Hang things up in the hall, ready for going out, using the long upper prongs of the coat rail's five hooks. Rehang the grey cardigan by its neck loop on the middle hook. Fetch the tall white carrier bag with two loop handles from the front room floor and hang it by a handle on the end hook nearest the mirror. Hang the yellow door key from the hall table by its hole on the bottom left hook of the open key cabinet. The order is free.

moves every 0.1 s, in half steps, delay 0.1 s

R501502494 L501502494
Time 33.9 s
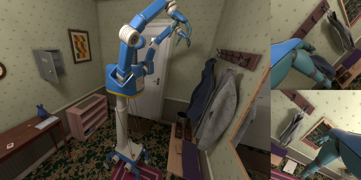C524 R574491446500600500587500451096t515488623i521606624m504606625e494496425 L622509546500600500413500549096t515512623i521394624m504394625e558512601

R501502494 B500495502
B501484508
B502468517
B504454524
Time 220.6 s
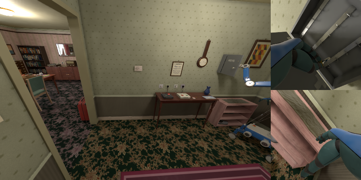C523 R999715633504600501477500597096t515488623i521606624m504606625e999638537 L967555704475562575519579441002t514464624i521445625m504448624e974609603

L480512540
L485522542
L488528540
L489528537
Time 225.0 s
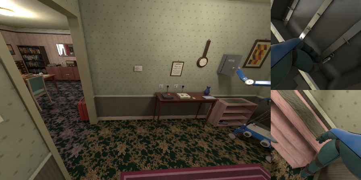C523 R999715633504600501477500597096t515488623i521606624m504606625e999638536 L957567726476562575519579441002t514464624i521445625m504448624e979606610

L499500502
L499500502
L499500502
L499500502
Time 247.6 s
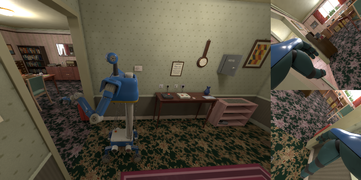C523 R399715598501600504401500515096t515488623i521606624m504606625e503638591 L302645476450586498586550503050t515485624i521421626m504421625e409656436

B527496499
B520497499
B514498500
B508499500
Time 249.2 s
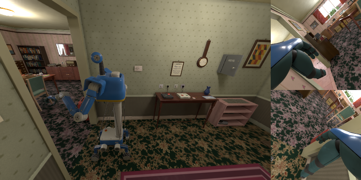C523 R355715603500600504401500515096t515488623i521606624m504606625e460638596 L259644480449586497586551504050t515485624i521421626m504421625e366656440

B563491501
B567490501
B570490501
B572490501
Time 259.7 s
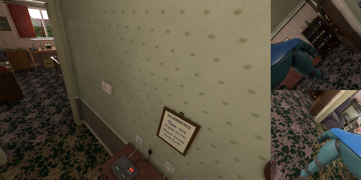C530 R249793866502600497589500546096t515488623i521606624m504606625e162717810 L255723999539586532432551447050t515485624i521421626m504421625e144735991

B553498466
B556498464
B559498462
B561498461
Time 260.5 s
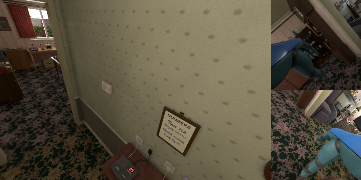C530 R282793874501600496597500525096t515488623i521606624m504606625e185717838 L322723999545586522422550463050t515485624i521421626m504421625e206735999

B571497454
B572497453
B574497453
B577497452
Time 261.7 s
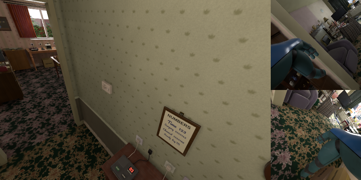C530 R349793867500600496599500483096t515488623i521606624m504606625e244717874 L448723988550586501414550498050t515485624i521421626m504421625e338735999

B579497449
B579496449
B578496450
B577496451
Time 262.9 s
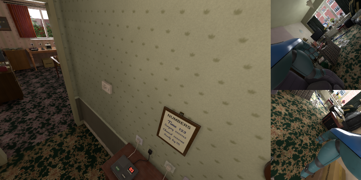C530 R406793834498600497583500444096t515488623i521606624m504606625e314717883 L546723903546586481420550534050t515485624i521421626m504421625e463735986

B562498460
B560498461
B557498463
B553499465
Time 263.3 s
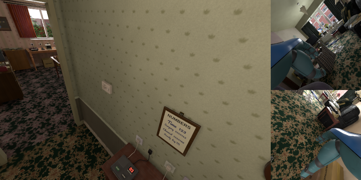C530 R418793821498600497576500435096t515488623i521606624m504606625e333717880 L565723874544586475425550543050t515485624i521421626m504421625e494735965

B551499468
B548498469
B545498471
B542499473
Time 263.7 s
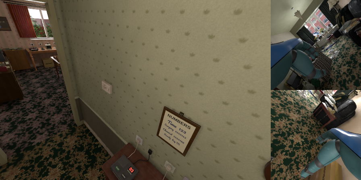C530 R427793809497600497569500428096t515488623i521606624m504606625e348717876 L579723848541586471429550550050t515485624i521421626m504421625e517735945

B539500475
B535500477
B532499480
B529499482
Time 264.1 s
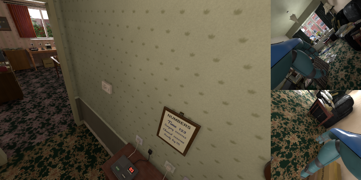C530 R433794800497600497564500423096t515488623i521606624m504606625e360717872 L587723828539586469433550554050t515485624i521421626m504421625e533735929

B525499484
B521500486
B517500489
B513500491
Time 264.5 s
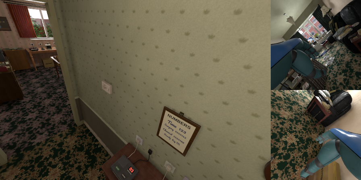C530 R437794793497600498561500421096t515488623i521606624m504606625e367717869 L592723815538586467435550557050t515485624i521421626m504421625e543735917

B510500494
B506500496
hold
hold
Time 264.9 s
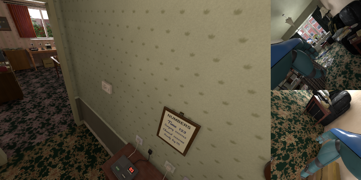C530 R438794791497600498559500420096t515488623i521606624m504606625e370717868 L593723810537586466436550558050t515485624i521421626m504421625e547735912

hold
hold
hold
hold
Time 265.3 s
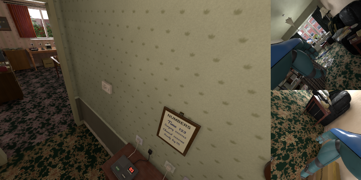C530 R438793792497600497559500420096t515488623i521606624m504606625e370717868 L593723810537586466436550558050t515485624i521421626m504421625e547735912

B501500501
B504499502
B508498504
B512496507
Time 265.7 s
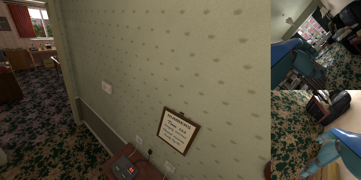C530 R439793791497600497560500420096t515488623i521606624m504606625e371717867 L594722810538586466436551558050t515485624i521421626m504421625e547735912

B516495509
B520494511
B524494514
B528493517
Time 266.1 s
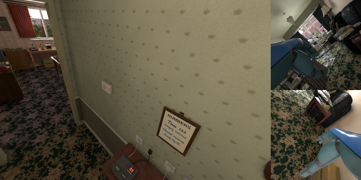C530 R445793784497600497562500422096t515488623i521606624m504606625e374717860 L600723808539586467435551556050t515485624i521421626m504421625e549735909

B532491518
B536490520
B539490523
B542489525
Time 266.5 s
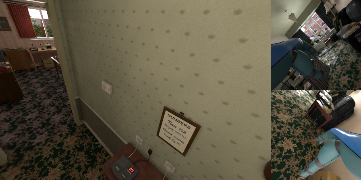C530 R458793772497600497566500425096t515488623i521606624m504606625e383717844 L611723805540586469432551553050t515485624i521421626m504421625e555735903

B546488526
B549487528
B553487530
B555486532
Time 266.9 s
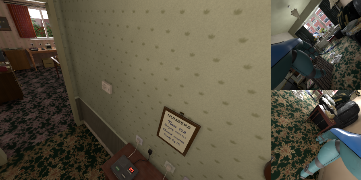C530 R478793756497600497572500431096t515488623i521606624m504606625e397717823 L628723801543586473428551547050t515485624i521421626m504421625e564735895

B558485533
B561484535
B564484536
B565484538
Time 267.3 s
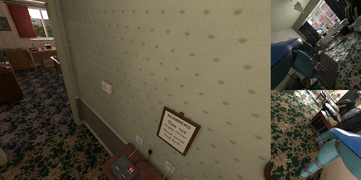C530 R505793739498600497578500438096t515488623i521606624m504606625e417717798 L650723797545586477423551540050t515485624i521421626m504421625e577735885

B568483539
B569483540
B572482541
B573482542
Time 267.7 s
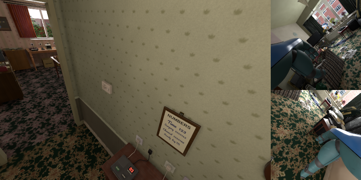C530 R537793722498600497585500447096t515488623i521606624m504606625e443717771 L675723797547586482419551531050t515485624i521421626m504421625e592735876

B574481543
B575481543
B576481543
B577482544
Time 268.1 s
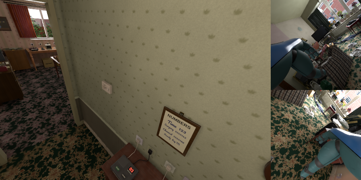C530 R575794708499600496591500458096t515488623i521606624m504606625e475717745 L702723799549586488416550521050t515485624i521421626m504421625e610735867

B577482544
B578481545
B577481544
B576481544
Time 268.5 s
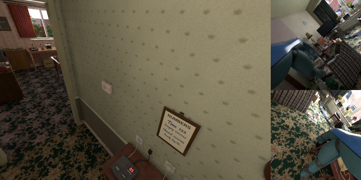C530 R616794698499600496595500470096t515488623i521606624m504606625e511717723 L730723805550586495414550510050t515485624i521421626m504421625e630735861

B576481544
B576481544
B574482542
B574482542
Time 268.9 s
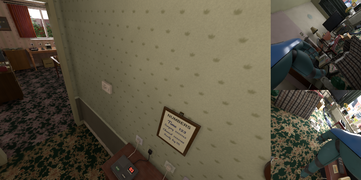C530 R656794694499600496598500483096t515488623i521606624m504606625e550717705 L756723814550586501414550499050t515485624i521421626m504421625e649735857

B572482541
B570483541
B568483539
B568483539
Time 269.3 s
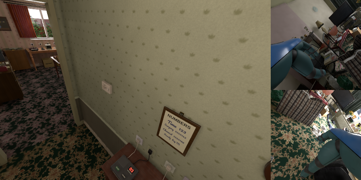C530 R695794695500600496600500495096t515488623i521606624m504606625e589717693 L780723826550586507414550488050t515485624i521421626m504421625e669735856

B565483537
B562485535
B560485534
B557485533
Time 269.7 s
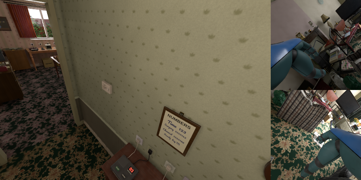C530 R730794699500600496600500505096t515488623i521606624m504606625e624717686 L800723839549586513416550479050t515485624i521421626m504421625e687735857

B554486532
B552487530
B548488528
B545488526
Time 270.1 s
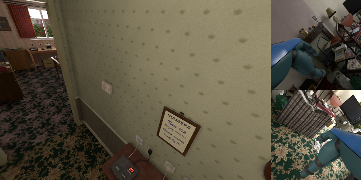C530 R758794706501600496599500514096t515488623i521606624m504606625e655717683 L815723852547586517418550472050t515485624i521421626m504421625e701735859

B541489524
B538490521
B533491519
B530492518
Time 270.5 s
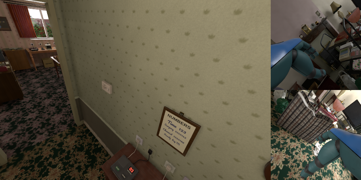C530 R779794713501600496598500521096t515488623i521606624m504606625e679717683 L826723862546586520420550466050t515485624i521421626m504421625e712735862

B526493515
B523494513
B519495511
B514496509
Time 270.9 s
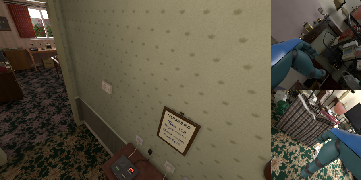C530 R792794718501600496597500525096t515488623i521606624m504606625e694717684 L832723869545586522422550463050t515485624i521421626m504421625e719735864

B510497506
B506498503
hold
hold
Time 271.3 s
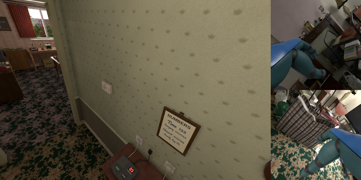C530 R796794720501600496596500526096t515488623i521606624m504606625e700717685 L835723871545586523423550462050t515485624i521421626m504421625e722735865

hold
B503501499
B512503495
B524507491
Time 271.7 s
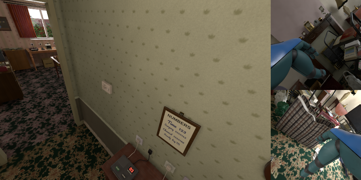C530 R796793720501600496597500526096t515488623i521606624m504606625e701717685 L835722871545586523423551462050t515485624i521421626m504421625e723735865

B535510486
B546513482
B555516478
B560517476
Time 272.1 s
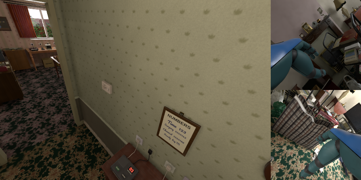C530 R806793727501600497598499522096t515488623i521606624m504606625e708717694 L852722877546586521421551465050t515485624i521421626m504421625e737735874

B564518475
B565518475
B564518475
B561517475
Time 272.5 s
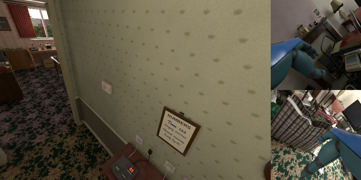C530 R824793740501600496599500515096t515488623i521606624m504606625e723717713 L881723886547586517419550471050t515485624i521421626m504421625e765735890

B555515478
B547513481
B538511485
B526508489
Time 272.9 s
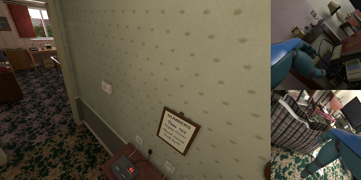C530 R840793748500600496600500509096t515488623i521606624m504606625e738717729 L906723891548587514417550476050t515485624i521421626m504421625e791735903

B514504494
hold
hold
hold
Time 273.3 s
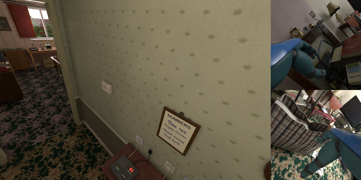C530 R844793750500600496600500507096t515488623i521606624m504606625e743717733 L911723891548586513417550477050t515485624i521421626m504421625e800735906

hold
hold
hold
hold
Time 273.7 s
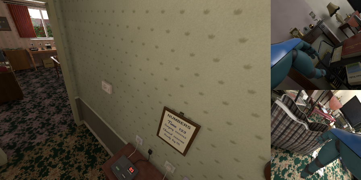C530 R844793750500600496600500507096t515488623i521606624m504606625e743717733 L911723891548586514417550477050t515485624i521421626m504421625e799735906

hold
hold
hold
hold
Le501486524
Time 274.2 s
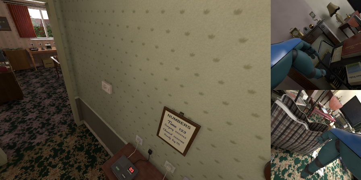C530 R843793750501600496600500507096t515488623i521606624m504606625e743717733 L911723891549586514417550478050t515485624i521421626m504421625e800735906

Le502470546
Le503460557
Le504456554
L496500502e499464546
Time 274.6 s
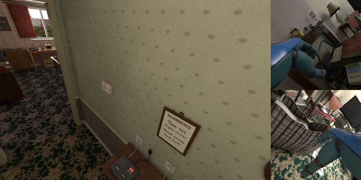C530 R843793750501600496600500507096t515488623i521606624m504606625e743717733 L911723891549586514417551477050t515485624i521421626m504421625e800730914

L495504507502498495500e488484524
L491512516503496489500
L485522528506496481500
L481532542509494475500
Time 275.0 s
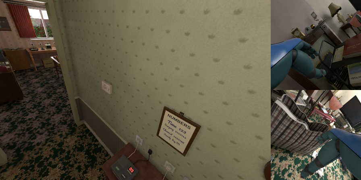C530 R844793750500600496600500507096t515488623i521606624m504606625e743717733 L910724893551584515419554477050t515485624i521421626m504421625e797726920

L477542551513490468500
L475546556513490464500
L476548558514490463500
L477546555515490465500e434546426
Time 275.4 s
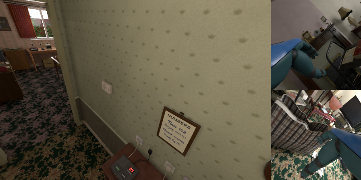C530 R843793750501600496600500507096t515488623i521606624m504606625e743717733 L907732903567570525434571477050t515485624i521421626m504421625e781733915

L479544550513490468500e451540424
L481540544512492471500e468532431
L482540543510492472500e481520456
L484538542511492474500e493502495
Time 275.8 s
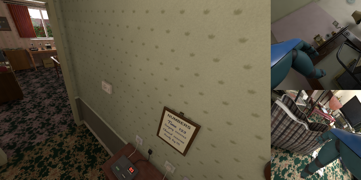C530 R843793750501600496600500507096t515488623i521606624m504606625e743717733 L903741914579551535453586481050t515485624i521421626m504421625e770742900

L487528534508494477500e502492517
L490516524507496483500
L495506512503498489500
hold
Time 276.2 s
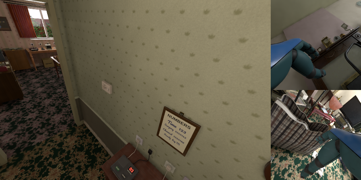C530 R843793750501600496600500507096t515488623i521606624m504606625e743717733 L900747922584536541468593484050t515485624i521421626m504421625e770741901

hold
hold
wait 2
L502498499
hold
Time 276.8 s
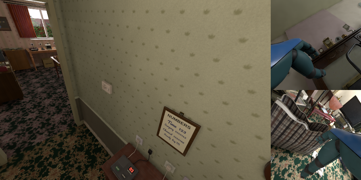C530 R843793750501600496600500507096t515488623i521606624m504606625e743717733 L900747922584534541470594485050t515485624i521421626m504421625e770741902

hold
hold
hold
R500502500 L499502498
R500510500e500512500 L499508498e499512498
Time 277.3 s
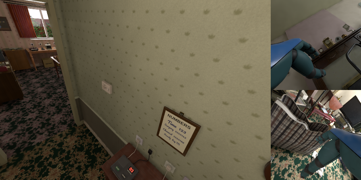C530 R843793750501600496600500507096t515488623i521606624m504606625e743717733 L900747922584534541470594485050t515485624i521421626m504421625e771741902

R500516500e500520500 L499514498e499522498
R499522498e499526498 L498522501e497528499
R499528498e499530498 L498528501e500532500
R499536498e500538500 L500534500e500538500
